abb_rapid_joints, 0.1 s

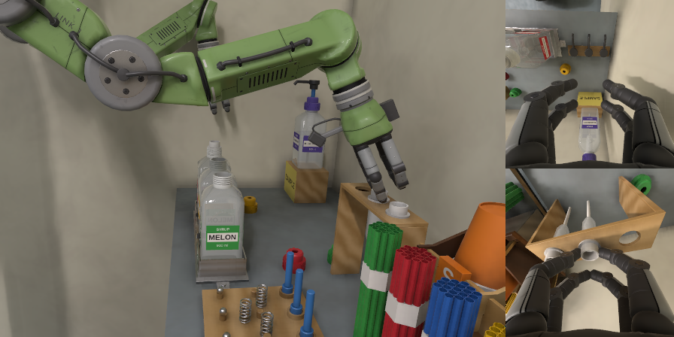R joints 2 25 17 65 141 98 79, 704 -257 967, 43 -17 -89, 36 93 0, 21, tips 18 -18 146, 18 19 146, -18 7 142, -18 -5 142. L joints 17 -4 52 76 125 148 8, 527 314 1025, 21 -2 -98, 11 99 0, 36, tips 18 26 147, 18 -26 146, -18 -26 146, -18 26 146. Torso joints 799. Base. Camera 314 -778 1156, 27 92 -27, 96 -27 5
T_ROB_R: MoveAbsJ [1.9,25.1,17.0,65.5,141.2,97.6,78.8], vmax, fine, tool0;
T_ROB_R: g_MoveTo 20.7;
T_ROB_R: Set_thumb [18.4,-17.8,146.2];
T_ROB_R: Set_index [18.4,18.9,146.3];
T_ROB_R: Set_middle [-18.4,6.7,142.0];
T_ROB_R: Set_ring [-18.4,-5.2,141.7];
T_ROB_L: MoveAbsJ [17.3,-4.0,51.8,76.2,125.0,148.1,8.5], vmax, fine, tool0;
T_ROB_L: g_MoveTo 36.2;
T_ROB_L: Set_thumb [18.5,26.2,146.6];
T_ROB_L: Set_index [18.4,-26.1,146.4];
T_ROB_L: Set_middle [-18.4,-26.5,146.4];
T_ROB_L: Set_ring [-18.4,26.5,146.4];
Set_torso [799.2];
Set_base [0.0,0.0,0.0];

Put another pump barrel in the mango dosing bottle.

T_ROB_R: MoveAbsJ [1.9,25.2,20.4,66.9,138.4,104.0,75.2], vmax, fine, tool0;
T_ROB_R: g_MoveTo 6.3;
T_ROB_R: Set_thumb [18.4,-4.9,141.3];
T_ROB_R: Set_index [18.4,-1.6,138.3];
T_ROB_R: Set_middle [-18.4,-0.7,138.8];
T_ROB_R: Set_ring [-18.4,2.4,138.2];
T_ROB_L: g_MoveTo 36.5;
T_ROB_L: Set_thumb [18.7,26.6,146.6];
T_ROB_L: Set_index [18.4,-26.8,146.6];
T_ROB_L: Set_middle [-18.4,-26.5,146.7];
T_ROB_L: Set_ring [-18.4,26.8,146.3];
Set_base [0.1,-0.2,0.0];
